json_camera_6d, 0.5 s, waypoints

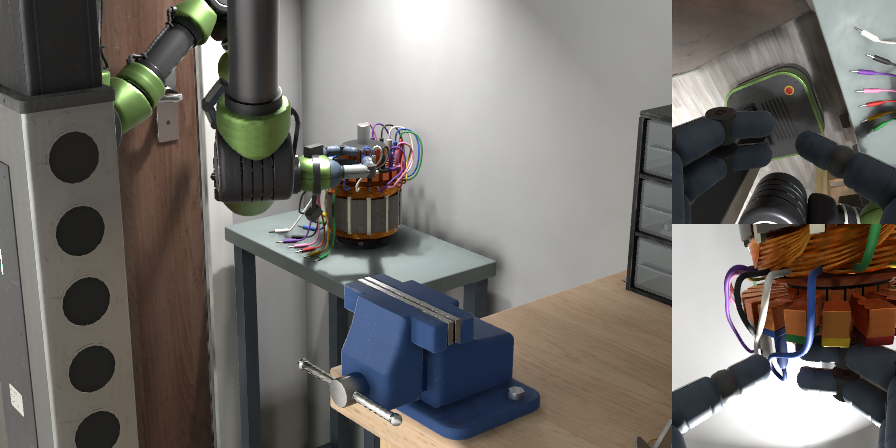R 47 -111 1910, 71 -23 67, -71 -22 67, 16, tips 0 -17 130, 12 16 131, -12 15 130. L -175 -156 1927, -18 94 28, 97 13 18, 13, tips 0 16 130, 12 -14 131, -12 -14 131. Base. Camera 672, -1 -95 -32
{"right": {"position": [0.047, -0.111, 1.910], "rotation": [0.010, 0.947, 0.321, -0.705, -0.221, 0.674], "gripper": 0.016, "thumb": [0.000, -0.017, 0.130], "index": [0.012, 0.016, 0.131], "middle": [-0.012, 0.015, 0.130]}, "left": {"position": [-0.175, -0.156, 1.927], "rotation": [-0.131, -0.301, 0.945, 0.975, 0.134, 0.178], "gripper": 0.013, "thumb": [0.000, 0.016, 0.130], "index": [0.012, -0.014, 0.131], "middle": [-0.012, -0.014, 0.131]}, "base": [0.000, 0.000, 0.000]}

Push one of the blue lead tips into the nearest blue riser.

{"right": {"position": [0.029, -0.109, 1.891], "rotation": [0.011, 0.947, 0.321, -0.705, -0.221, 0.674], "gripper": 0.014, "thumb": [0.000, -0.017, 0.129], "index": [0.012, 0.015, 0.130], "middle": [-0.012, 0.015, 0.130]}, "left": {"position": [-0.175, -0.155, 1.927], "rotation": [-0.131, -0.301, 0.945, 0.975, 0.134, 0.178], "gripper": 0.013, "thumb": [0.000, 0.016, 0.130], "index": [0.012, -0.015, 0.131], "middle": [-0.012, -0.015, 0.131]}, "base": [0.000, 0.000, 0.000]}
